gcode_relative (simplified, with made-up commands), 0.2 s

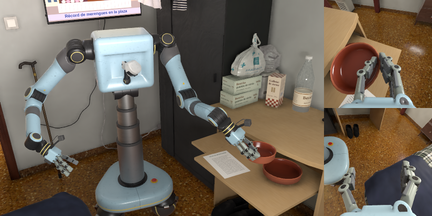R 357 -330 50, 35 72 -59, 93 -25 25, 104. L 718 424 176, 55 54 -64, 60 -78 -15, 6. Camera 1650 -243 876, -88 25 -40, 28 96 -3

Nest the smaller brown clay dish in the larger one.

T1 G91 G1 X0.2 Y-0.3 Z-15.9
T2 G91 G1 X0.0 Y-0.5 Z-16.9 A0.0 B0.0 C0.0 S0.4
